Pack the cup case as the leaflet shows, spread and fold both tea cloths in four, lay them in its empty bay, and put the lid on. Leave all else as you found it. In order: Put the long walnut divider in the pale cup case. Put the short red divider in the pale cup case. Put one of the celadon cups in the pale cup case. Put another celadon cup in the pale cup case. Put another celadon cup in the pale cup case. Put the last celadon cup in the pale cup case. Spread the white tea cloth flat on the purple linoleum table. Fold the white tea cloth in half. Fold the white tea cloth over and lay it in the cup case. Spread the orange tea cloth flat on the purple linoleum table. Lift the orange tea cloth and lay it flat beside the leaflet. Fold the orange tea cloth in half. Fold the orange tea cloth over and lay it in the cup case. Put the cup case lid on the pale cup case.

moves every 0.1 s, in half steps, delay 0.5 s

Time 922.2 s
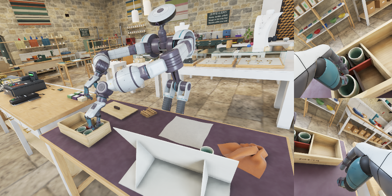C523 R383602524500600500411500455024t521536653i529580654m506580654e383540649 L403627454497600504557498582004t523457653i535433654m506431654e531538469

L500456500
L516438491500504500500m500501500e525464487
L548444479500508500500m500503500e556462476
L579464462500510500500t500504500i500496500m500499500e585472469
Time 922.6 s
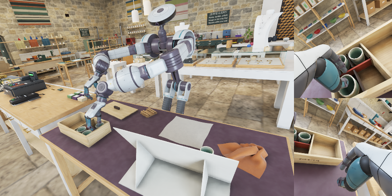C523 R383602524500600500411500455024t521536653i529580654m506580654e384540649 L403627454497600504557498582018t521461653i531424655m506422654e531538469

L597486455500512500500t500505500i500495500m500497500e601484468
L605500451502514499500e609492472
L607502450502514499500e608494477
L605502451499514498500e607494483
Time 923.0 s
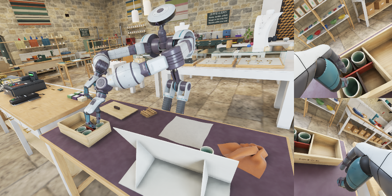C523 R383602524500600500411500455024t521536653i529580654m506580654e383540649 L405619453497600504559498581018t521460653i530424655m506421655e533534468

L605504453499514498500e605496488
L605502451500514500500e604494492
L607502450500514500500e601496497
L605504451500514500500e598496502
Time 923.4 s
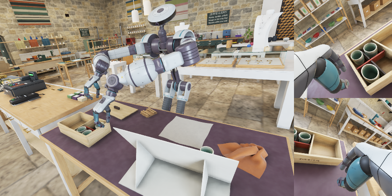C523 R383602524500600500411500454024t521536653i529580654m506580654e383540649 L424616444498600504565499576026t521465653i530419655m506419655e552530462

L602498449500514500500e595494507
L605504451499514498500e592496510
L605504451499514498500e591498513
L605504451500514500500e587500516
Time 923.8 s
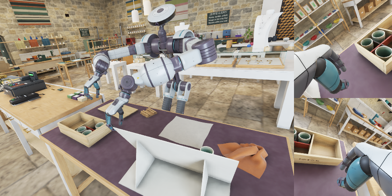C523 R383602524500600500411500455024t521536653i529580654m506580654e383540649 L445616434498600503573499569026t521465653i530419655m506419655e574529459

L605502451500512500500e584500519
L605500451500512500500e581500522
L605502451500514500500e572502522
L605502451500514500500
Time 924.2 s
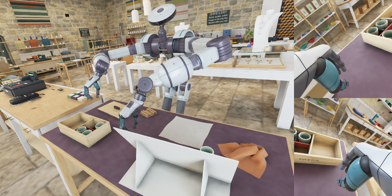C523 R383602524500600500411500455024t521536653i529580654m506580654e384540649 L466617423499600502579500561026t521465653i530419655m506419655e594528459

L605502451499514498500
L605504451499514498500
L605502451500514500500
L605502451500514500500e548504522
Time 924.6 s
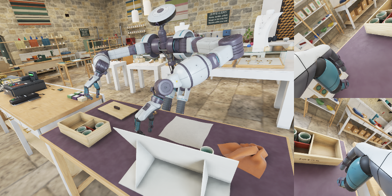C523 R383602524500600500411500455024t521536653i529580654m506580654e383540649 L487617413499600501585500553026t521465653i530419655m506419655e611528463

L605504453499514498500
L603502451499514498500
L605504451499514498500
L605504451499514498500
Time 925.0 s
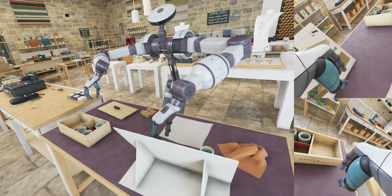C523 R383602524500600500411500455024t521536653i529580654m506580654e383540649 L509617402499600501590500544026t521465653i530419655m506419655e625530467

L605502451499514498500e518502512
L581502463500510500500
L540500481
L511504495
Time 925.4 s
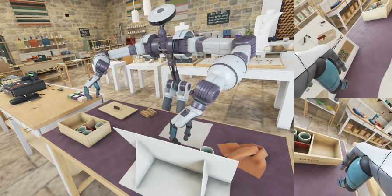C523 R383602524500600500411500455024t521536653i529580654m506580654e383540649 L530618392500600501594500535026t521465653i530419655m506419655e634532471

hold
L498498501
hold
L500504500
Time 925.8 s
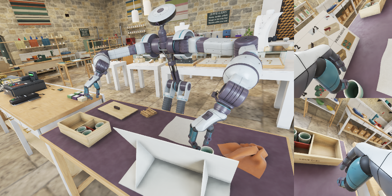C523 R383602524499600500411500454024t521536653i529580654m506580654e384540649 L548618383499600500596501527026t521465653i530419655m506419655e638533474

L501526502
L497548505498502499500
L497554505
L499544502
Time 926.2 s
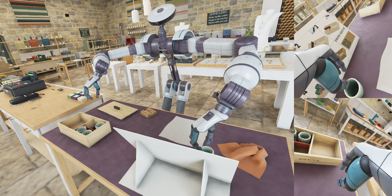C523 R383602524500600500411500455024t521536653i529580654m506580654e384540649 L548618383500600500596500527026t521465653i530419655m506419655e638533474

L501526502
hold
L500500500
Lt500498500i500503500m500502500
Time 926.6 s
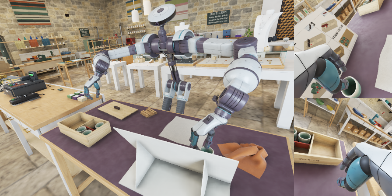C523 R383602524500600500411500455024t521536653i529580654m506580654e384540649 L548624383500600500596500526026t521465653i530419655m506419655e637534473

Lt500494500i500506500m500505500
Lm500505500
Lt500495500i500506500m500506500
Lt500496500i500506500m500506500
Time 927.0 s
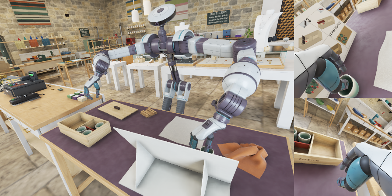C523 R383602524500600500411500455024t521536653i529580654m506580654e384540649 L548629384500600499596500526026t521465653i530419655m506419655e636536473

Lt500496500i500506500m500506500
Lt500496500i500507500m500506500
Lt500496500i500507500m500506500
Lt500496500m500506499
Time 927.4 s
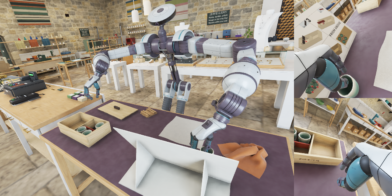C523 R383602524500600500411500455024t521536653i529580654m506580654e384540649 L548629384500600499596500526016t521460653i530424655m506423655e636536473

Lt500496500i499502499
Lt500499500i499503499m500501500
Lt501490497i499509497m500503499
Lt502481493i499516494m501506497
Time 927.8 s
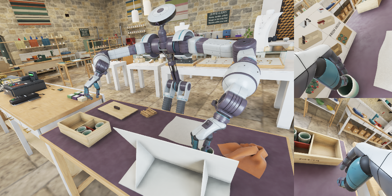C523 R383602524500600500411500455024t521536653i529580654m506580654e384540649 L548629384500600499596500526004t521456653i530431655m506431655e636536473

Lt503474489i499520491m501509495
hold
L500494500t504474490i500520492m500508496
L500474500i502520492
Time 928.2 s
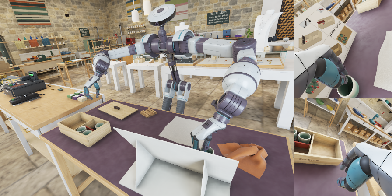C523 R383602524500600500411500455024t521536653i529580654m506580654e384540649 L548629384500600499596500526000t521454654i530434655m506434655e636536473

L497448503500498500500
L478426510500496500500e514472506
L454420523500492500500t502473489i493515493
L427440535502488499500
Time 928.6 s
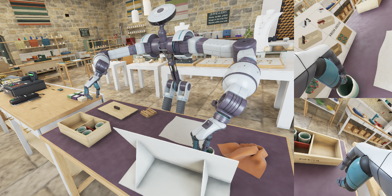C523 R383602524500600500411500455024t521536653i529580654m506580654e384540649 L548629384500600499596500526000t520452653i526436655m506436653e636536473

L408468544502486499500
L395488549500488500500
L395492549500488500500e471490483
L396492551501488502500t505473489i496517492e466486482
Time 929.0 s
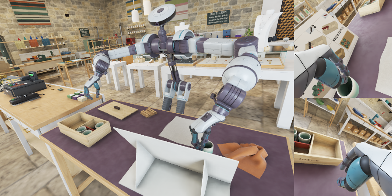C523 R383602524500600501411500455024t521536653i529580654m506580654e383540649 L545618385500600499596500528000t522453653i537440654m505435654e638534474

L398490551501488502500e459486478
L398492551500488500500e452488478
L398494551500488500500e448488477
L395488549500488500500
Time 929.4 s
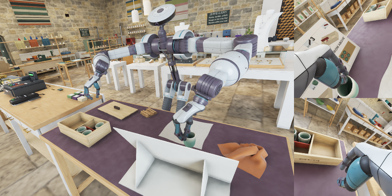C523 R383602524500600501411500455024t521536653i529580654m506580654e383540649 L527612394501600500593499537000t520452653i532438655m505436654e637531473

L398494551500490500500
L396494551500490500500
L396490551501488502500e432492477
L398492551500488500500e423490477
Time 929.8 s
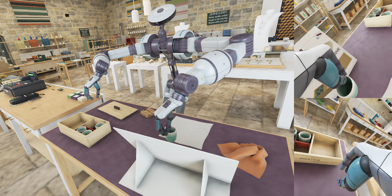C523 R383602524500600501411500455024t521536653i529580654m506580654e383540649 L506611405501600500589499545000t518452653i525436655m505436654e628528469

L398492551498488501500e418492479
L396490551498488501500e414494482
L396492551500488500500e411496485
L397494549500488500500e408498488
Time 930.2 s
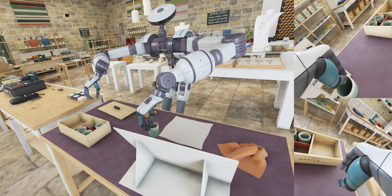C523 R383602524500600501411500455024t521536653i529580654m506580654e384540649 L485609415501600500585499552000t518452653i526436655m505436654e615527464

L397492549500488500500t509473489i503519492m501507497e404498491
L398494551500488500500e401498496
L398494551500488500500e396498499
L398492551498488501500e395498504
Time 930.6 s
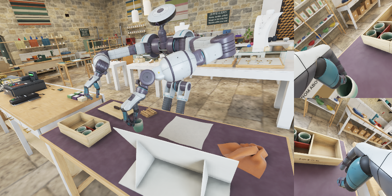C523 R383602524500600501411500455024t521536653i529580654m506580654e383540649 L465607426500600500580500560000t518452653i526436655m505436654e599525460

L398496551498488501500e394502508
L398496551498488501500e392502515
L395496549500488500500e389502520
L398500551500488500500e391504526
